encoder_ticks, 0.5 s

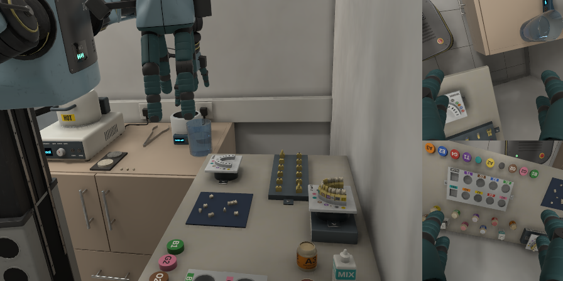R joints 20 107 -2 124 -66 96 122, 342 -359 375, 0 0 -100, 0 100 0, 112, tips 19 -66 131, 19 66 131, -19 66 131, -19 -66 131. L joints 105 73 -115 137 -100 96 130, 327 297 219, -3 28 -96, 41 88 24, 112, tips 19 66 131, 19 -66 131, -19 -66 131, -19 66 131. Torso joints 832. Base. Camera 390 -827 489, -2 93 -36, 100 -1 -8
2272,3266,2027,3462,1296,3135,3440,112,19,-66,131,19,66,131,-19,66,131,-19,-66,131,3246,2880,745,3612,911,3136,3525,112,19,66,131,19,-66,131,-19,-66,131,-19,66,131,832,0,0,2048

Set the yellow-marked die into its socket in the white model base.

2270,3268,2033,3467,1299,3136,3445,112,19,-66,131,19,66,131,-19,66,131,-19,-66,131,3247,2887,744,3615,908,3135,3521,112,19,66,131,19,-66,131,-19,-66,131,-19,66,131,832,21,-55,1904
